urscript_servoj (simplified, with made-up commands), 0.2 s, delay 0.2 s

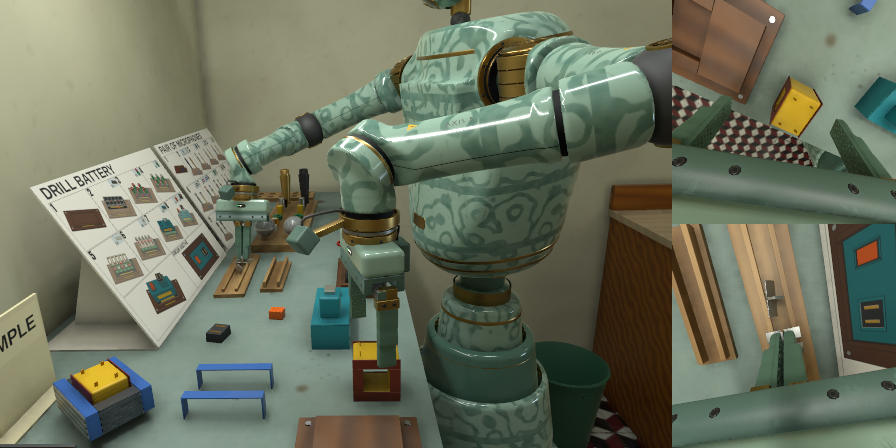R joints 70 36 -79 92 94 -82 1, 520 -126 832, 11 26 -96, 97 -23 4, 3. L joints 90 83 -97 119 109 -92 65, 379 400 901, 0 0 -100, 0 -100 0, 110. Torso joints 311. Base. Camera 528 912 1198, -20 -94 -29, -97 22 -3
right: servoj([1.2230, 0.6213, -1.3779, 1.6060, 1.6482, -1.4265, 0.0132])
right: rq_move(249)
left: servoj([1.5694, 1.4407, -1.6939, 2.0784, 1.9029, -1.6116, 1.1357])
left: rq_move(0)
set_torso([0.311])
set_base([0.000, 0.000, 0.0000])

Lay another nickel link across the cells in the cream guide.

right: servoj([1.3202, 0.6216, -1.3905, 1.6465, 1.7532, -1.5504, 0.1058])
right: rq_move(254)
left: servoj([1.5692, 1.4411, -1.6940, 2.0777, 1.9030, -1.6110, 1.1343])
set_base([0.000, 0.000, 0.0001])
